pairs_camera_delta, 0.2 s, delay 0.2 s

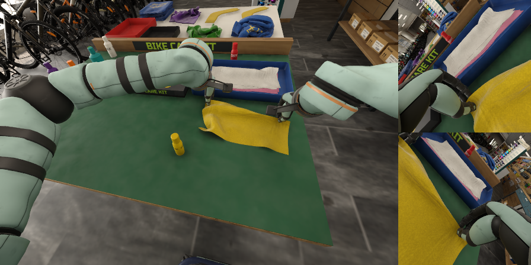R 228 -34 428, 9 60 79, 22 -79 58, 0, tips 14 41 101, 18 54 105, 3 50 105. L 33 -107 504, 8 61 79, -22 79 -58, 9, tips 12 -29 104, 18 -50 105, 3 -51 105. Base. Camera 358, -9 -61 -79

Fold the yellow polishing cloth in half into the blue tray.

R: position x=+0 y=-5 z=-3 grip=+23 thumb thumb_x=-2 thumb_y=-22 thumb_z=+4 index index_x=+0 index_y=+3 index_z=+0 middle middle_x=+1 middle_y=+8 middle_z=+1 | L: position x=+0 y=-3 z=-5 rotation rx=+0.1 ry=+0.0 rz=+0.0 grip=+13 thumb thumb_x=+0 thumb_y=+8 thumb_z=+0 index index_x=+0 index_y=-8 index_z=+0 middle middle_x=+0 middle_y=-8 middle_z=+0 | base forward=+0 left=+0 turn_left=+0.0
